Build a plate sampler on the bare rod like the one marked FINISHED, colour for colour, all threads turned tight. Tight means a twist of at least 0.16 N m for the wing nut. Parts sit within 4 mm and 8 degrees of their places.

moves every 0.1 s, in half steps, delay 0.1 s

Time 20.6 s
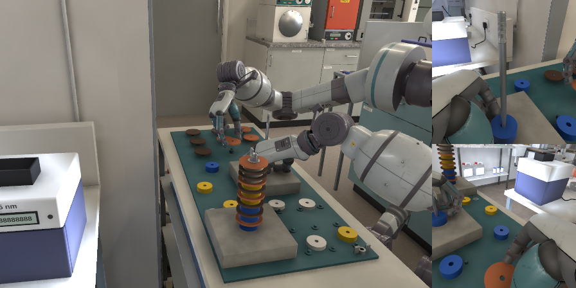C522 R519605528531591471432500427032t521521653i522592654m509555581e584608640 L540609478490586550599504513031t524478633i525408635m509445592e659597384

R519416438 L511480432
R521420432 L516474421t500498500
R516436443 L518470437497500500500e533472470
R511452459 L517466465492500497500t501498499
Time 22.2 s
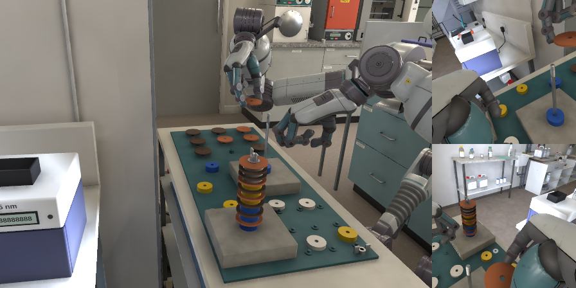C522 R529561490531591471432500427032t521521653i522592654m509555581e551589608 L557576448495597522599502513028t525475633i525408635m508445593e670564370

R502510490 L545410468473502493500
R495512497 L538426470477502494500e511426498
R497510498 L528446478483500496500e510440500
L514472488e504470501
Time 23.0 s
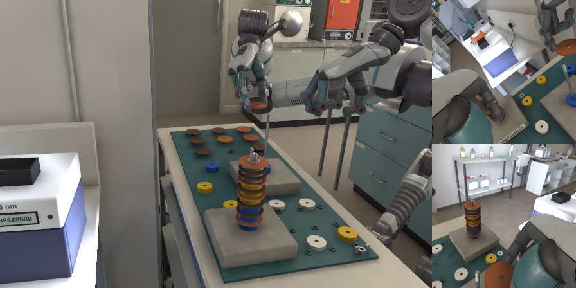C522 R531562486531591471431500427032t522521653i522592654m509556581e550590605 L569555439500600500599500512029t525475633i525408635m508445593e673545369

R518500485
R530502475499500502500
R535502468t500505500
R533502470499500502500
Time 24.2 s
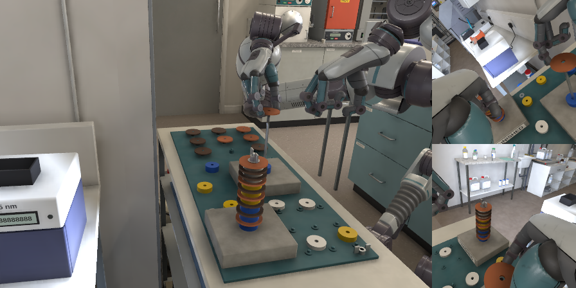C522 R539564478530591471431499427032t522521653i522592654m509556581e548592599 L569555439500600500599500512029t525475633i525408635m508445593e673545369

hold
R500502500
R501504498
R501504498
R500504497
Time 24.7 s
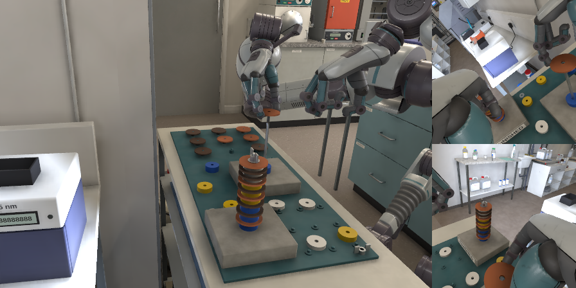C522 R539565478530591471431499427032t522521653i522592654m509556581e548592599 L569555439500600500599500512029t525475633i525408635m508445593e673545369

R498504499
R500504500
R500502500
hold
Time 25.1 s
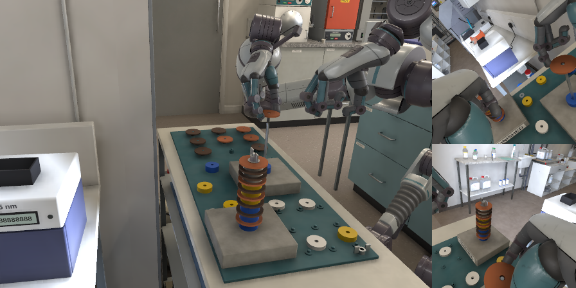C522 R539565478530591471432499427032t522521653i522592654m509556581e548593599 L569555439500600500599500512029t525475633i525408635m508445593e673545369

Rt499506499
hold
hold
R500504500
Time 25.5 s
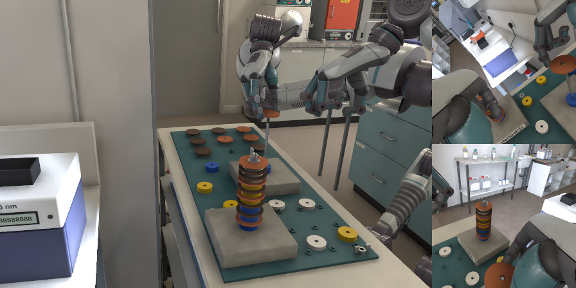C522 R539565478530591471431499427032t521521653i522592654m509556581e548593599 L569555439500600500599500512029t525475633i525408635m508445593e673545369

R500512500
R500538500
R499562502
R499582502
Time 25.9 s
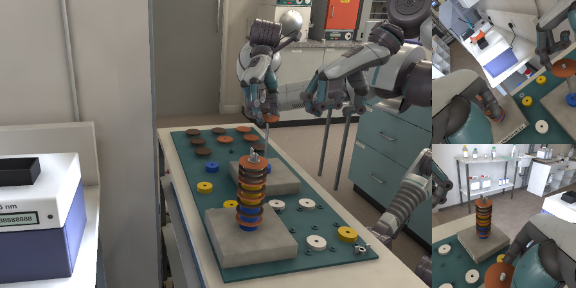C522 R539570478530591471431499427032t521521653i522592654m509556581e550594601 L569555439500600500599500512029t525475633i525408635m508445593e673545369

R500590500
R500594500
R500592500
R500584500
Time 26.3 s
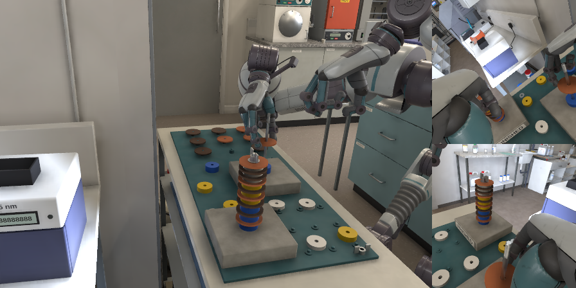C522 R539589478530591471432499427032t521521653i522592654m509556581e556601608 L569555439500600500599500512029t525475633i525408635m508445593e673545369

R500574500
R500554500
R500536500t501504500i500496500
R500516500t500501500i500499500
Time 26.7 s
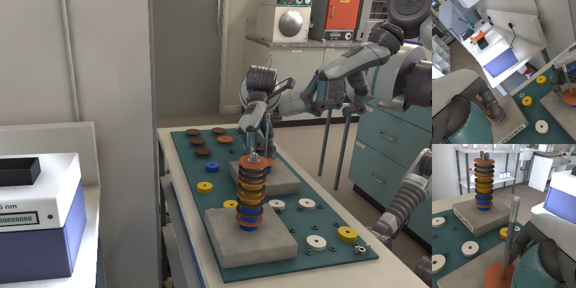C522 R539602478530591471431499427032t521521653i522592654m509556581e561606613 L569555439500600500599500512029t525475633i525408635m508445593e673545369

R500506500t500499500i500501500
hold
Rt500499500i500501500
Rt500499500i500501500
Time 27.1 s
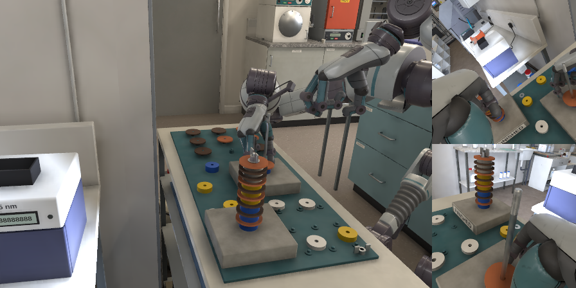C522 R539604478530591471431499427034t521520653i522593655m509556581e562607614 L569555439500600500599500512029t525475633i525408635m508445593e673545369

Rt500497500i500503500
Rt500494500i500507500m500499504
Rt501495500m500499507
Rm500499509
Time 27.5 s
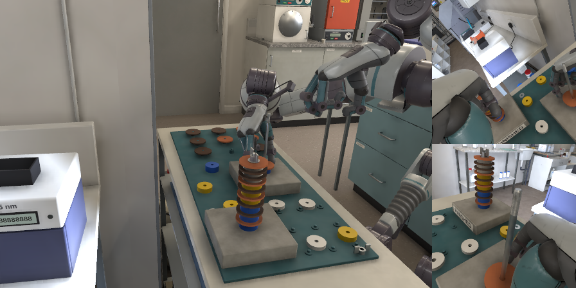C522 R539603478530591471431499427041t521515653i522599655m509555583e562607614 L569555439500600500599500512029t525475633i525408635m508445593e673545369

Ri499502500m500500507
hold
Rm500500502
Rm500500502
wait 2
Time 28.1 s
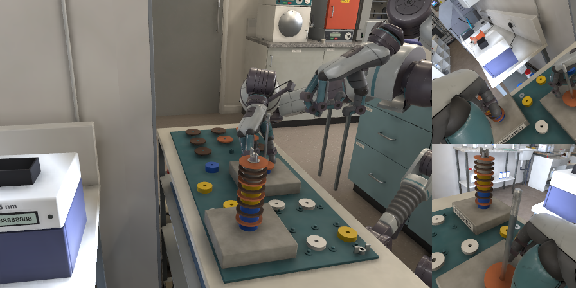C522 R539603478530591471431499427044t522514653i521601655m509554593e562607614 L569555439500600500599500512029t525475633i525408635m508445593e673545369

R498500503
R486494512
R470488525
R449484545
R431484557t499502500i500498500
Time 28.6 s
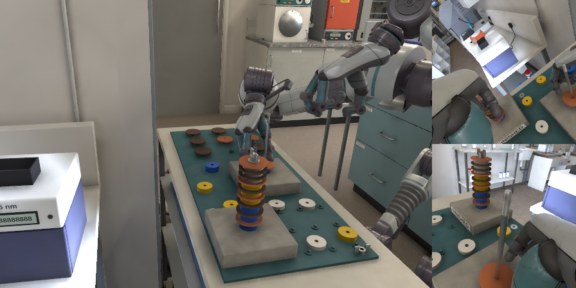C522 R536602480530591471431499427044t522514653i521601655m508554593e562605616 L569555439500600500599500512029t525475633i525408635m508445593e673545369

R414482557t499505500i500495500
R404482550501500498500t500505500i500495500
R397482545t500505500i500495500
R403490542501500498500t501500500i500499500
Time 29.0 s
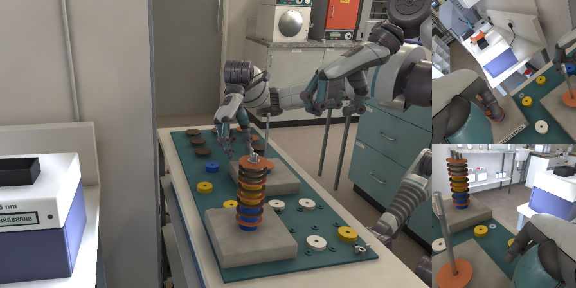C522 R517598493531591471432499427037t521518653i521597655m509554593e562599621 L569555439500600500599500512029t525475633i525408635m508445593e673545369

R431516530t500503500i501496500m500500498
R461538517t500501500i500499500m499500500
R485536507i500499500m500500501
Rt500501500m500500501
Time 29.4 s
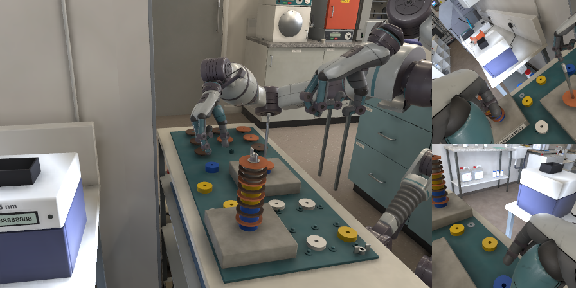C522 R505601498532590471432500427033t521520653i522594655m508554592e562599621 L569555439500600500599500512029t525475633i525408635m508445593e673545369

hold
hold
R492522490
R487542481
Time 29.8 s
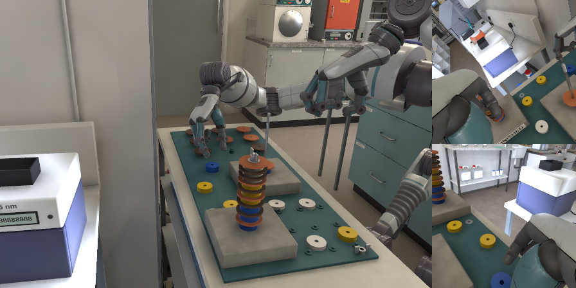C522 R504603498531591471432500427033t521521653i522594655m508554593e562600621 L569555439500600500599500512029t525475633i525408635m508445593e673545369

R487550481
R492542490
R498532496
R500522500
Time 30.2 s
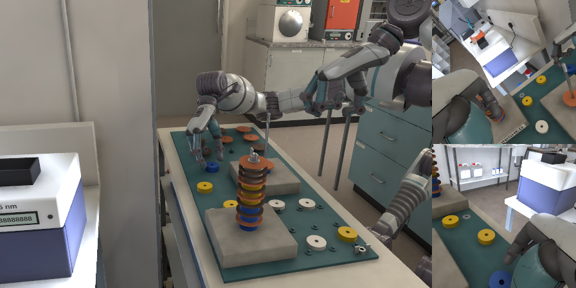C522 R502611495531591471432500427033t521521653i522594655m508554593e563604618 L568555439500600500599500512029t525475633i525408635m508445593e673545369

hold
R500504500
hold
Rt500503500i500497500
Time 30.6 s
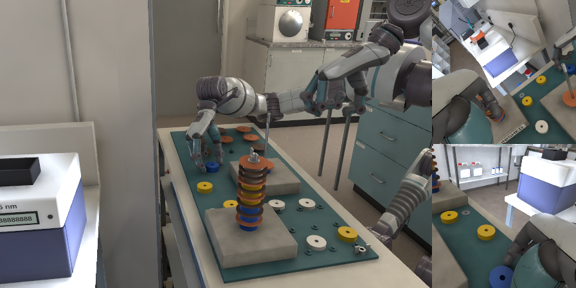C522 R502614495531591471432500427033t521521653i522594655m508554593e564605619 L569555439500600500599500512029t525475633i525408635m508445593e673545369

Rt500505500i500495500
hold
Rt500504500i501495500
Rt500504500i501495500
Rt500504500i501495500
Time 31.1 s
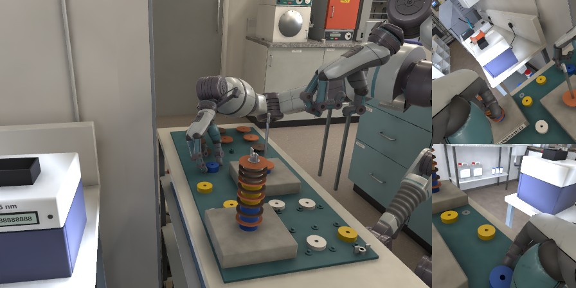C522 R502614495531591471432500427027t522525653i522589655m508554593e564605619 L569555439500600500599500512029t525475633i525408635m508445593e673545369

Rt499505500i500495500
Rt499505500i500495500
Rt500501500i500499500
Rt500504499i500497499m500500499
Rt500506498i500494498m500499496
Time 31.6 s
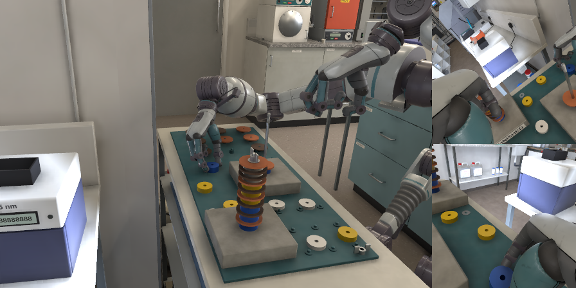C522 R502614495531591471432500427021t522528654i523585655m508554593e563605619 L569555439500600500599500512029t525475633i525408635m508445593e673545369

Ri501494499
Rt500506499m500500496
Rt500504500i500497500m500500496
hold
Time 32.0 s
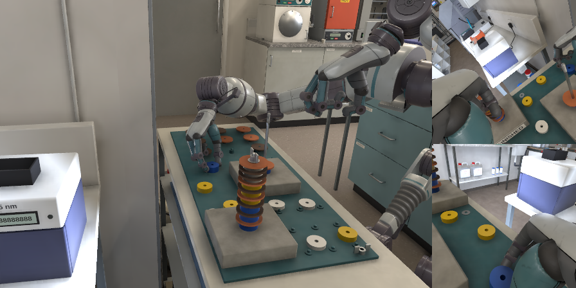C522 R502614495531591471432500427020t522528653i523584655m508554588e564605619 L569555439500600500599500512029t525475633i525408635m508445593e673545369

Ri500496499m500501497
Rm500501499
hold
hold
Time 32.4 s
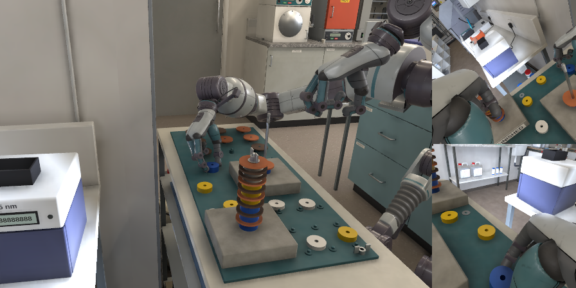C522 R502614495531591471432500427020t522528653i523584655m509555585e564605619 L569555439500600500599500512029t525475633i525408635m508445593e673545369

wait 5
R500494500
R500480500
R503456500
R508428499
R521406495
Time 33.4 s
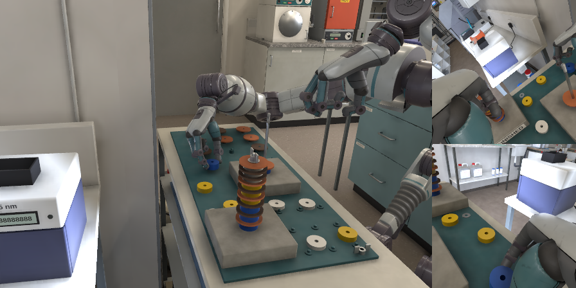C522 R502610495531591471432500427020t522528653i523584655m509555585e563603618 L569555439500600500599500512029t525475633i525408635m508445593e673545369

R539396490
R552396488
R561398486
R564398486
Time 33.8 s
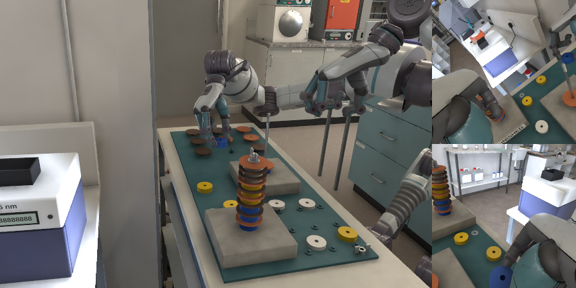C522 R509590493531591471431500427020t522528653i523584655m509555585e558597616 L569555439500600500599500512029t525475633i525408635m508445593e673545369

R562400485t500506499i501495499
R562400485m500500499
R563402483t500507499i501494499m500500498
R562418475m500500497
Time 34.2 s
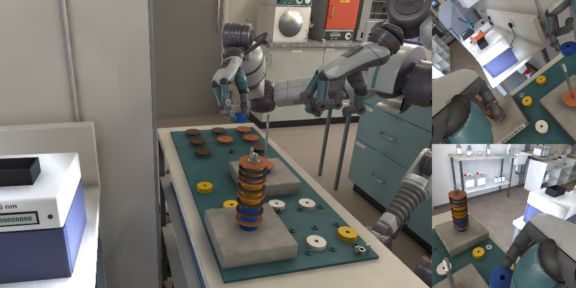C522 R522570490530591471431500427020t521528653i523584655m509555585e553590612 L569555439500600500599500512029t525475633i525408635m508445593e673545369

R556452466
R541484465m500500498
R518502478
R501510491
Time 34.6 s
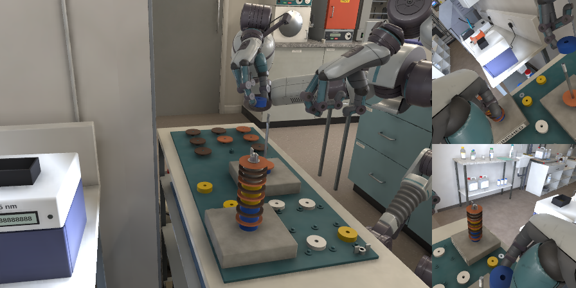C522 R533558484530591471431500427020t521529653i523584655m509555582e548587603 L569555439500600500599500512029t525475633i525408635m508445593e673545369

R497512498t500505499i500495499
R498508499t500504499i500496499m500500502
R498504499t501504499m500500503
hold
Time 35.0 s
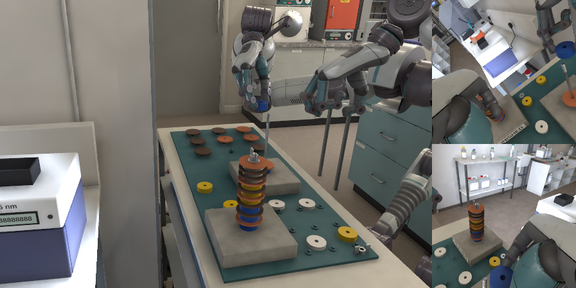C522 R533560483531591471432500427020t521529653i523584655m509555582e548588603 L569555439500600500599500512029t525475633i525408635m508445593e673545369

Rm500500502
hold
R505498496
R517498490
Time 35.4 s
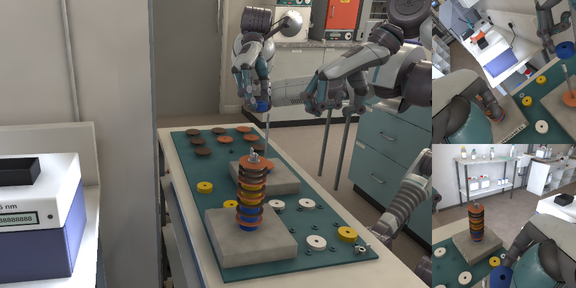C522 R533560483531591471432500427020t522529653i523584655m509554585e548588603 L569555439500600500599500512029t525475633i525408635m508445593e673545369

R524498483
R528498481
R523498484
R517498490
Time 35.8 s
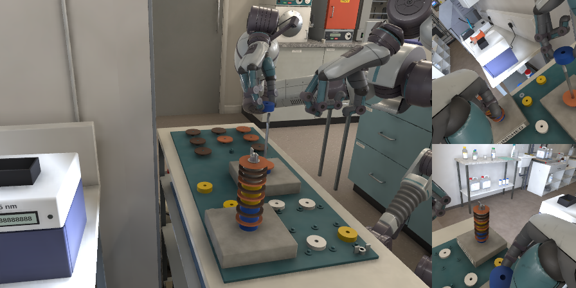C522 R538560480531591471432500427020t522529653i523584655m509554585e547588600 L569555439500600500599500512029t525475633i525408635m508445593e673545369

R506500495
R501506496
R498510496
R498510496
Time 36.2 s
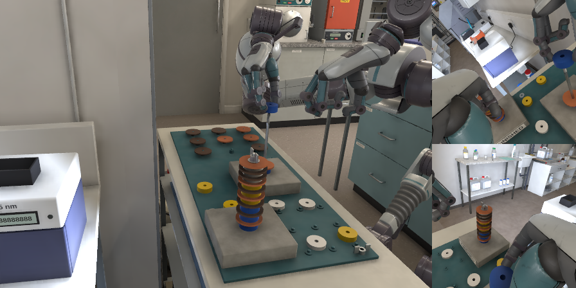C522 R539561478531591471432500427020t522529653i523584655m509554585e547589599 L569555439500600500599500512029t525475633i525408635m508445593e673545369

R498508496
R500508497
R500506497
R500502500499500502500
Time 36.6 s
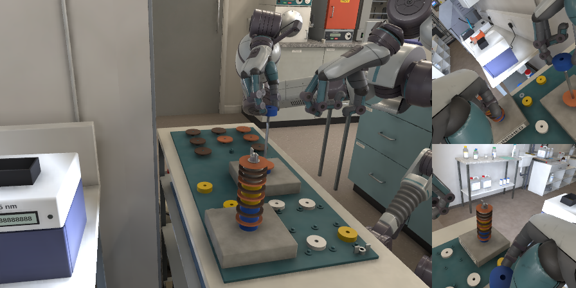C522 R539563478531591471432500427020t522529653i523584655m509554585e547590599 L569555439500600500599500512029t525475633i525408635m508445593e673545369

hold
R500500500
hold
R500504500
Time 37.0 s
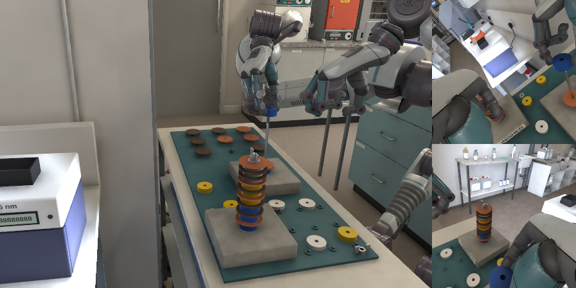C522 R539563478530591471432499427020t522529653i523584655m509554585e547590599 L569555439500600500599500512029t525475633i525408635m508445593e673545369

R499506502
R499522502
R500548500
R500572500
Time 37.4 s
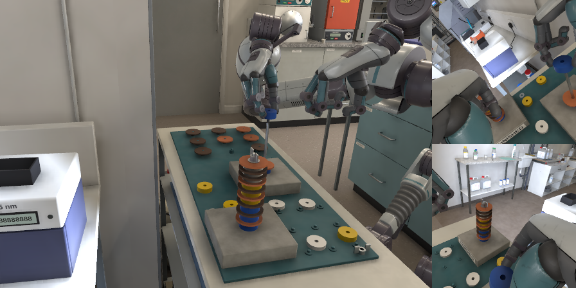C522 R539566478530591471432499427020t522529653i523584655m509554585e548591600 L569555439500600500599500512029t525475633i525408635m508445593e673545369

R500584500
R500588500
R500590500
R500586500
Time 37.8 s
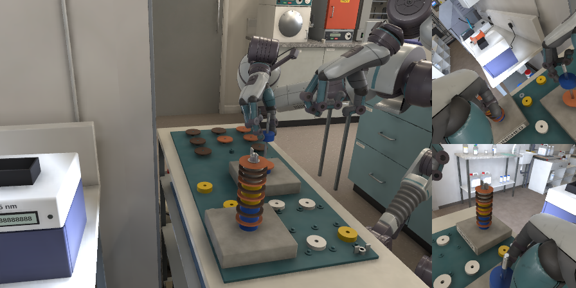C522 R539585478530591471432499427020t522528653i523584655m509555585e555598609 L569555439500600500599500512029t525475633i525408635m508445593e673545369

R500578500
R500562500
R500542500
R500524500t499502500i500498500
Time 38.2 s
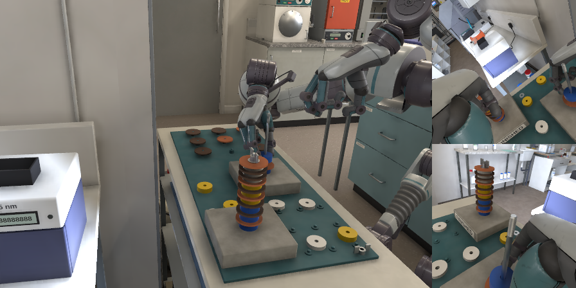C522 R539598478530591471432499427020t522528653i523584655m509555585e559603614 L569555439500600500599500512029t525475633i525408635m508445593e673545369

Rt499500500i500499500
Rt500499500i500501500
hold
R500500500t501499500i500501500
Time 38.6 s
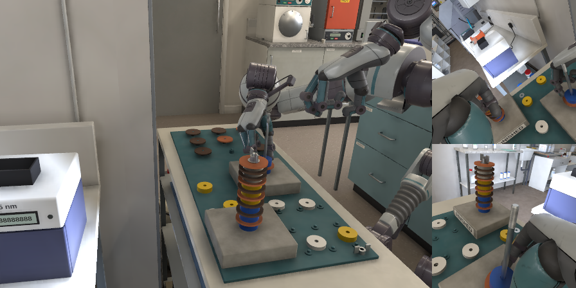C522 R539599478530591471432499427022t521527653i523585655m509555585e560603614 L569555439500600500599500512029t525475633i525408635m508445593e673545369

Rt501499500i500501500
Rt500495500i499505500
Rt500494500i499508500m500500503
Ri499507500m500499504
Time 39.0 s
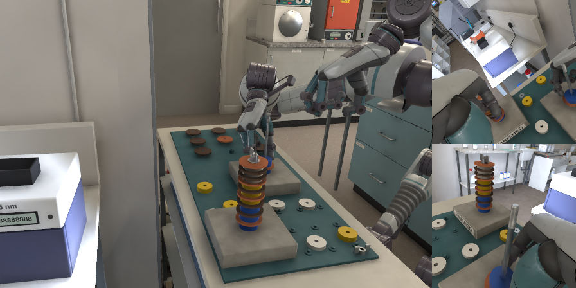C522 R539600478530591471432499427027t522524653i522589655m509555585e560603614 L569555439500600500599500512029t525475633i525408635m508445593e673545369

Rt500498500m500500506
Rm500500505
hold
hold
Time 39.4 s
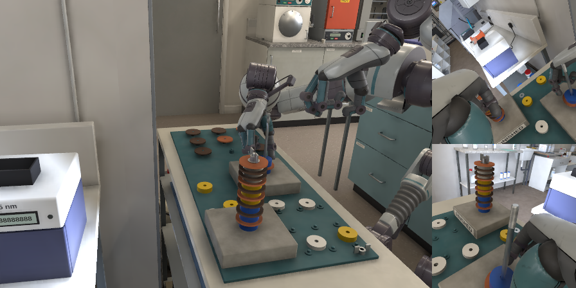C522 R539599478530591471432499427033t522521653i521594655m509554592e560603614 L569555439500600500599500512029t525475633i525408635m508445593e673545369

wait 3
R493496507m500500501
R479490520
R461486541
R450488565
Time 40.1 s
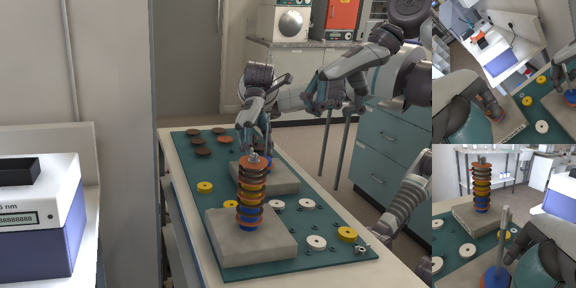C522 R536598480530591471432499427033t522521653i521594655m509554593e560602615 L569555439500600500599500512029t525475633i525408635m508445593e673545369

R461490577t500497500i500503500
R487494574t500494500i500507500
R512498567t500494500e540460572
R520500563e543492554
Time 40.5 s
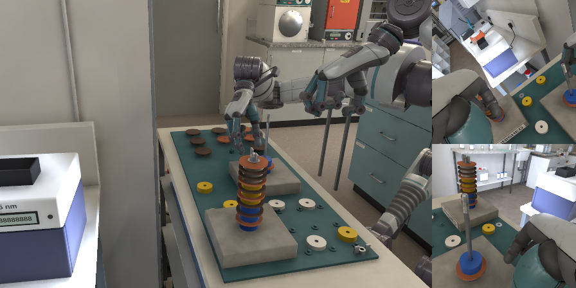C522 R530597495530591470432499427039t522517653i521599655m509554593e565594629 L569555439500600500599500512029t525475633i525408635m508445593e673545369

R525500566e549544532
R524502573e553592508
R529504581e560608498
R532504593e568594504
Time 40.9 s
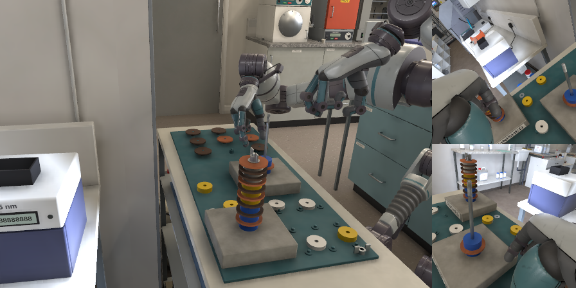C522 R535596509530591470431498427042t522515653i521601655m509554593e576601636 L569555439500600500599500512029t525475633i525408635m508445593e673545369

R537504604e576574514
R541506609504498498500e579566519
R536518598
R525536566
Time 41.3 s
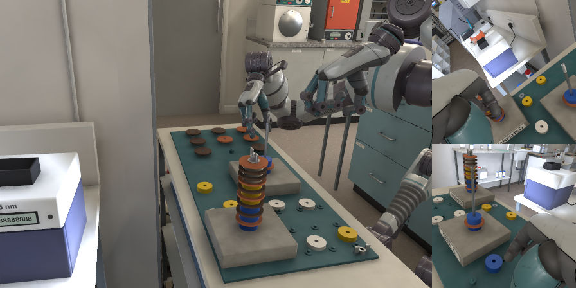C522 R543597530530591470431498427042t522515653i521601655m509554593e592619639 L569555439500600500599500512029t525475633i525408635m508445593e673545369

R512548535
R504534512
hold
hold
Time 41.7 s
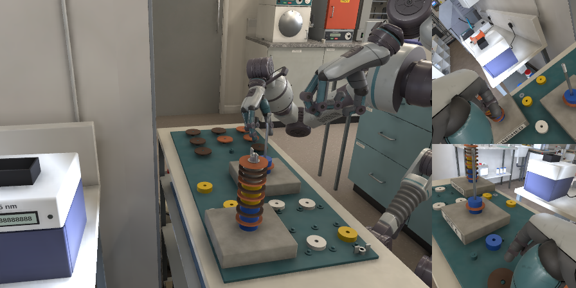C522 R546604537531591471432500427042t522515653i521601655m509554593e603628639 L569555439500600500599500512029t525475633i525408635m508445593e673545369

R493516493
R486534485
R486542485
R490536493
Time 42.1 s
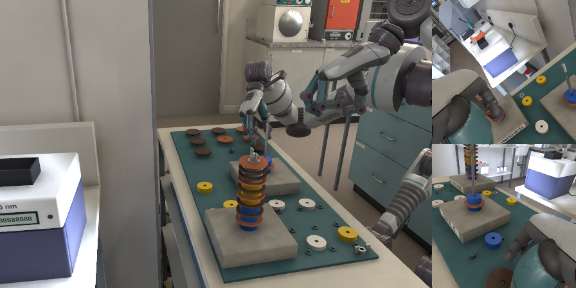C522 R544609535531591471432500427042t522515653i521601655m509554593e603628639 L569555439500600500599500512029t525475633i525408635m508445593e673545369

R497528498
R500518500
hold
hold
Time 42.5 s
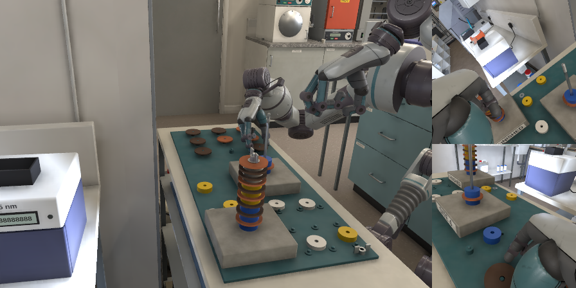C522 R543614535531591471432500427042t522515653i521601655m509554593e605630639 L569555439500600500599500512029t525475633i525408635m508445593e673545369

hold
R500502500t500505500i500497500
Rt500507500i500495500
hold
Rt500504500i500495500
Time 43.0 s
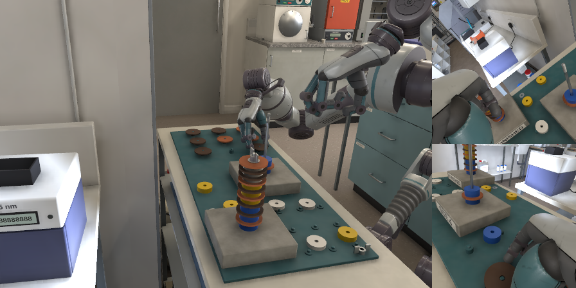C522 R543614535531591471432500427035t521520653i521597655m509554593e605630639 L569555439500600500599500512029t525475633i525408635m508445593e673545369

Rt500503500i500495500
Rt500498500i500494500
Rt500499500i500499500
Rt500504499i500496499m500500499
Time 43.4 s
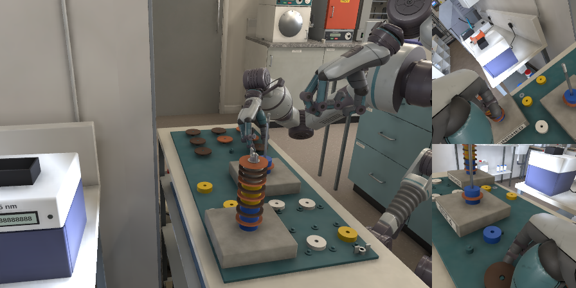C522 R543614535531591471432500427033t521520653i521593655m509554593e606630639 L569555439500600500599500512029t525475633i525408635m508445593e673545369

Rt501508499i501495499m500499496
hold
Ri500494500m500500496
Rt500506500m500500496
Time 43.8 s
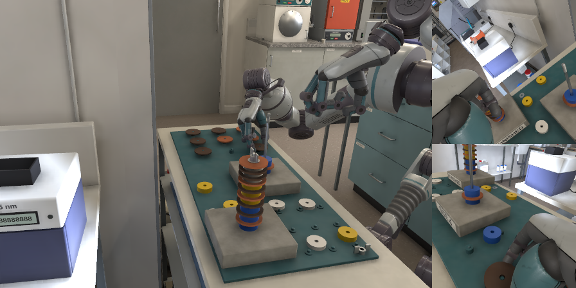C522 R543614535531591471432500427031t522522653i522593655m509553589e605630639 L569555439500600500599500512029t525475633i525408635m508445593e673545369

Ri501494499m500500496
Rm500500496
hold
Rm500501497
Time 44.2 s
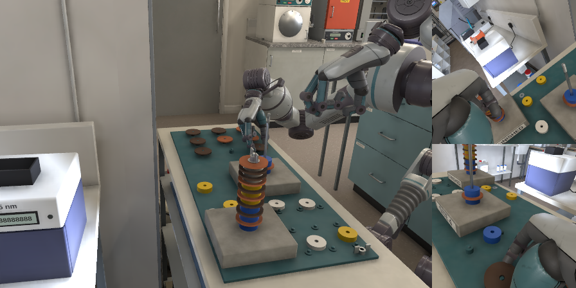C522 R543614535531591471432500427031t521521653i522592655m509554584e605630639 L569555439500600500599500512029t525475633i525408635m508445593e673545369

hold
hold
Rm500501498
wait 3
R500492500
R500480500
